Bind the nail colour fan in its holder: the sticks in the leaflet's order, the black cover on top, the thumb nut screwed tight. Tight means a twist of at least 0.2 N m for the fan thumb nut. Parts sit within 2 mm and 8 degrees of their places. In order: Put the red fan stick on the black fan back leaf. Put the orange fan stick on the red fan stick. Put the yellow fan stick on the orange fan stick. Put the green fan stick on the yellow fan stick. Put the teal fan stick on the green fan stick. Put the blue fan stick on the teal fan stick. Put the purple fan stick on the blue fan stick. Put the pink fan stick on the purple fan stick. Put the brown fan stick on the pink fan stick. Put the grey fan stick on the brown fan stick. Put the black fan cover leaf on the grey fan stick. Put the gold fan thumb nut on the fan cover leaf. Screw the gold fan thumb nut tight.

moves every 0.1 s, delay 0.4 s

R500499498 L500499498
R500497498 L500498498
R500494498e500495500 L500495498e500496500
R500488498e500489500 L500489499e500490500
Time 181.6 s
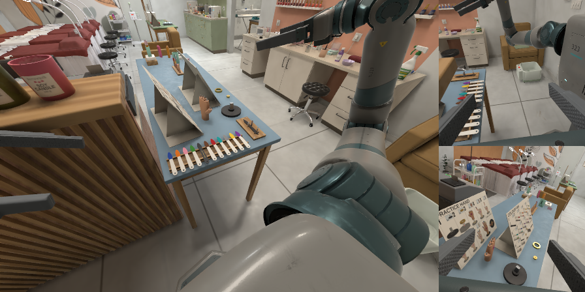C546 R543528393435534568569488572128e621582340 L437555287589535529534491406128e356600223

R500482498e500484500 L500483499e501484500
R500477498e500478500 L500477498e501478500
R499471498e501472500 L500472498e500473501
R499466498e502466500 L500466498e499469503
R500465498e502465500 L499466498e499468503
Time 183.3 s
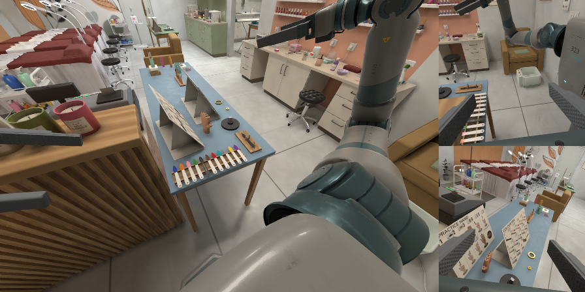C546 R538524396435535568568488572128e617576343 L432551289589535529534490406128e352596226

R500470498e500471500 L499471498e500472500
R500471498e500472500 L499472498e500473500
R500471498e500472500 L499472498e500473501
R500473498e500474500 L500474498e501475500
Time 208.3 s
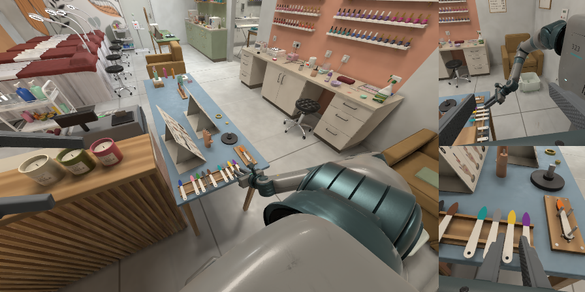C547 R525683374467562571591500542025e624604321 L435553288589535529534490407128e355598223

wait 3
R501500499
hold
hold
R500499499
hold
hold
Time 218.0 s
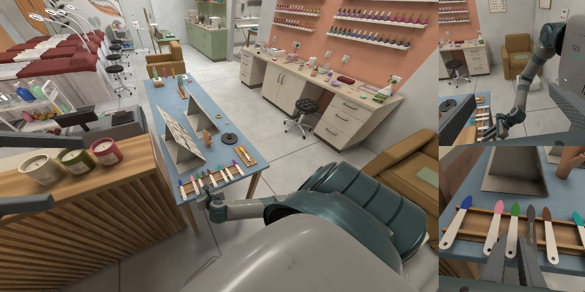C547 R476690352466562571590500543018e584646308 L435553288589535529534490407128e356598223

R552485538
R558490542e556453523
R560493544
R561494544
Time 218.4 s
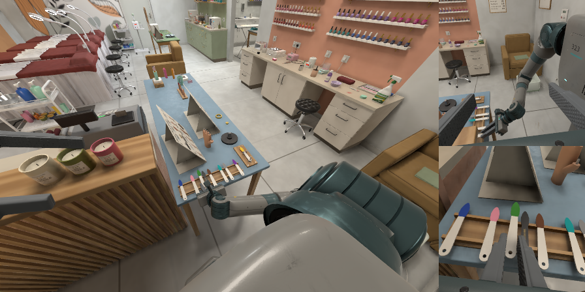C547 R481682356467562571590500543018e589641313 L435553288589535529534490407128e356598223

R561494545
R561494545
R560494545
R560494544
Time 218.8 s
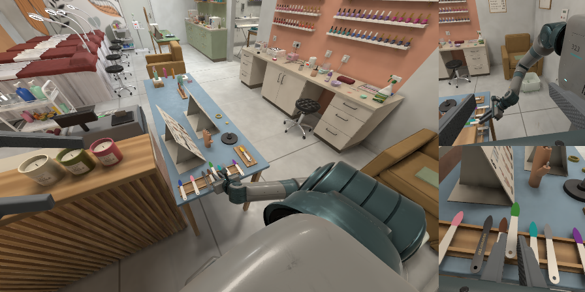C547 R500680369466562571590500543018e607625320 L435553288589535529534490407128e355598223

R561495544
R561494544
R560495543
R557495542
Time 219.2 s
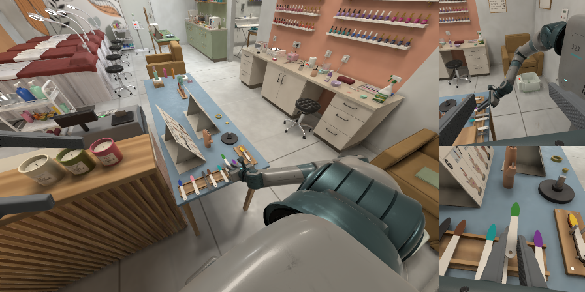C547 R519678384466562571590500543018e620604326 L435553288589535529534490407128e355598223

R547501534
R535506525500501499500
R521507514
hold
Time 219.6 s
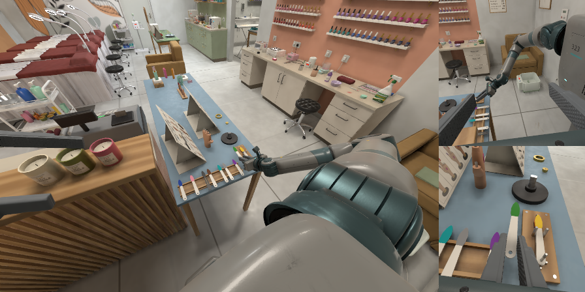C547 R539677399466562571590500543018e627585330 L435553288589535529534490407128e355598223

hold
hold
hold
R500499498501499501500
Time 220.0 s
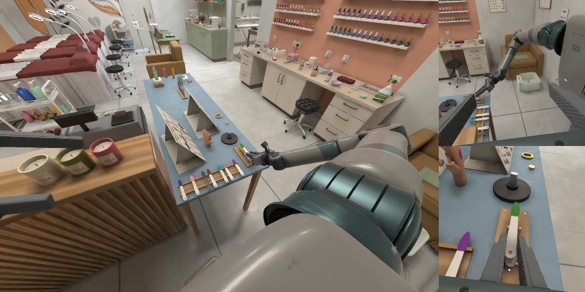C547 R547679405467562571591500542018e628581331 L435553288589535529534490407128e355598223

R501500497
R500502497
R500505498500499500500
R500510499
R500514499
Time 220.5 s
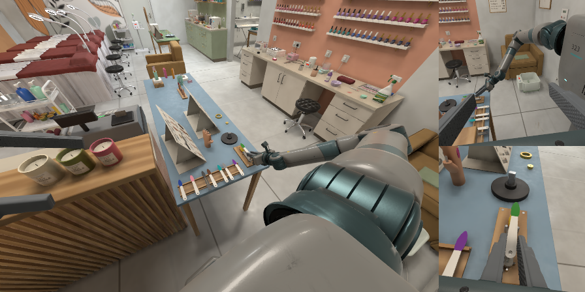C547 R548679405467562571591500542018e628581331 L435553288589535529534490407128e355598223

R500517499
R500517499500500500515
R500513498500500500507
hold
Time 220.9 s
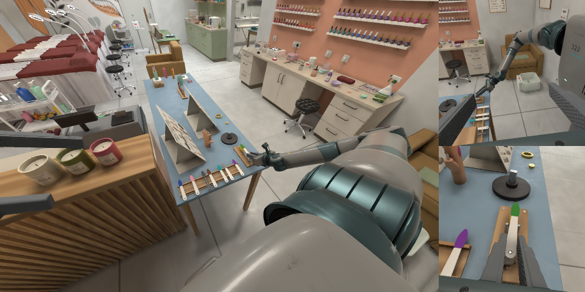C547 R548682405466562571590500543018e628584330 L435553288589535529534490407128e355598223

hold
hold
hold
R500486499
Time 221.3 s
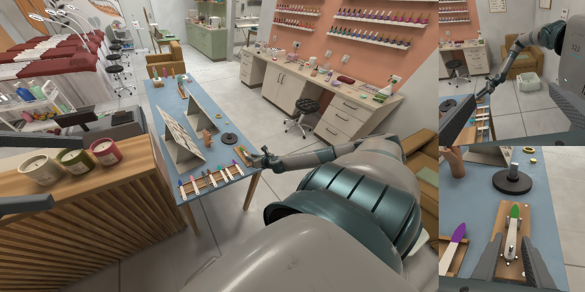C547 R548687405465562571590500544025e627589328 L435553288589535529534490407128e355598223

R499474497
R489467488
R477471476
R465482464
R458492456
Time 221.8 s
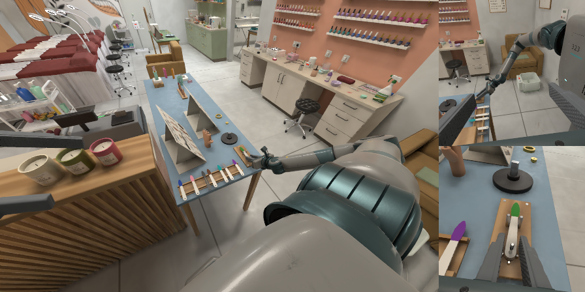C547 R548686405466562571590500544025e628586329 L435553288589535529534490407128e355598223

R453500452
R452503451
R451503450
R451502449500501500500
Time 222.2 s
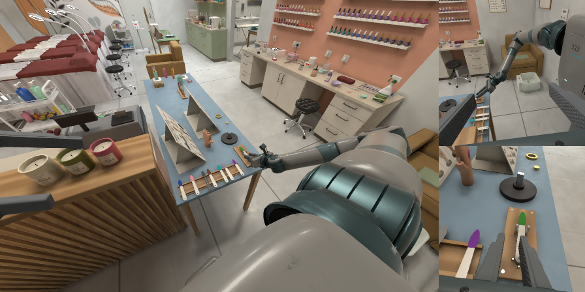C547 R540678398466562571590500544025e627585330 L435553288589535529534490407128e355598223

R451500449e476560478
R454500452
R464506461
R476512474
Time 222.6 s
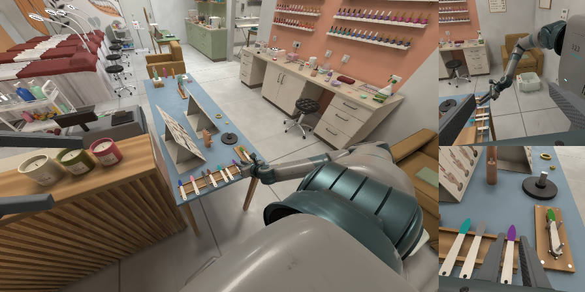C547 R525679382466562571590500543025e623602325 L435553288589535529534490407128e355598223

R487512485
hold
hold
hold
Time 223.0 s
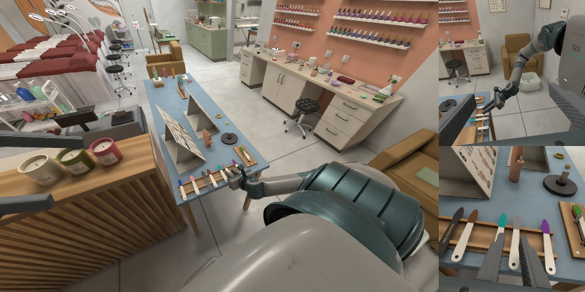C547 R511680368467562571590500543025e615618318 L435553288589535529534490407128e355598223

hold
R499506502
R498513504
R498518504
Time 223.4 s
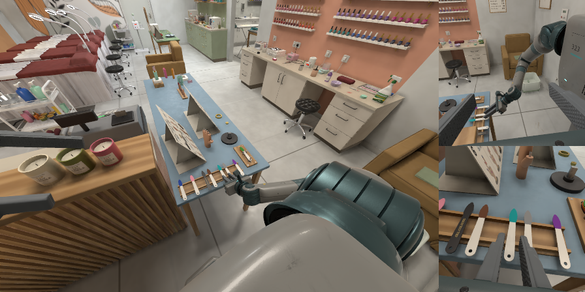C547 R509683366467562571590500543025e614620317 L435553288589535529534490407128e355598223

R499517502
R500512500
hold
hold
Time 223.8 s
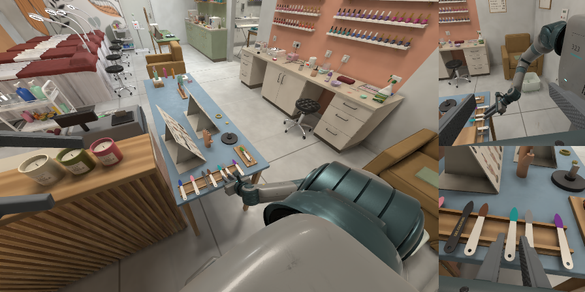C547 R509686367467562571590500543025e613622316 L435553288589535529534490407128e355598224

R500500499499500500488
hold
hold
hold
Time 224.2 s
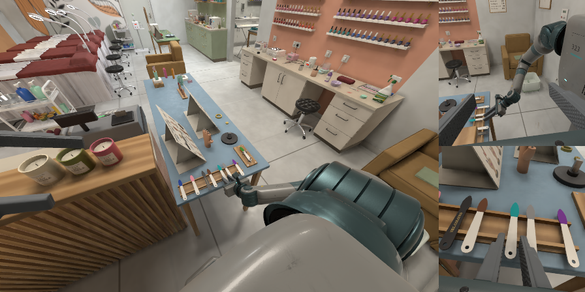C547 R509689367466562571590500543025e612623315 L435553288589535529534490407128e355598223

R500499500500500500494
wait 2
R501499499
R501497499
R501486499
R502474501
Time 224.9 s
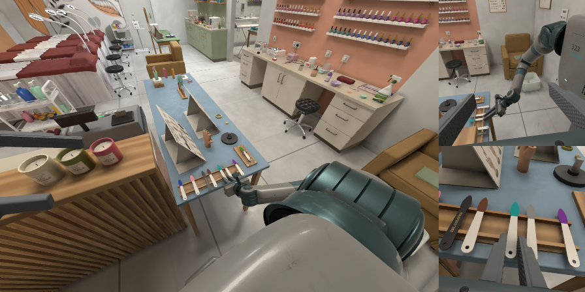C547 R508690367467562571590500543018e612623316 L435553288589535529534490407128e355598223

R509464508
R518462517
R531471529
R540483538
R547493545
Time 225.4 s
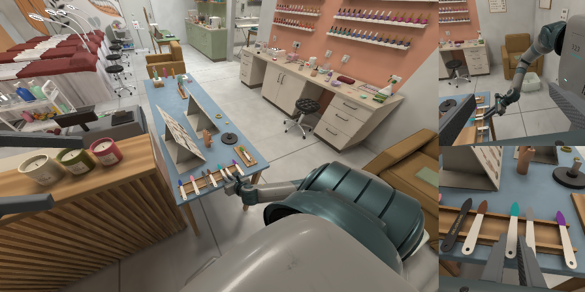C547 R509685367467562571590500543018e614619318 L435553288589535529534490407128e355598223

R550497547
R550498548
R550498548
R550498547
